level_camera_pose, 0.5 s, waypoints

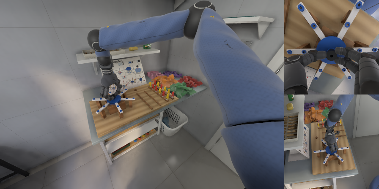R -203 399 536, 0 100 1, -57 1 -82, 21, tips 0 -25 159, 15 18 160, -15 18 159. Base. Head -10 35. Camera 516, 0 58 82, 100 0 0
R449600384500600501443501418021t500500500i500500500m500500500 B500500500 E500500

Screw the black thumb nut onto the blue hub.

R449600384501600501404501471006t500504499i500496499m500498499 E501500
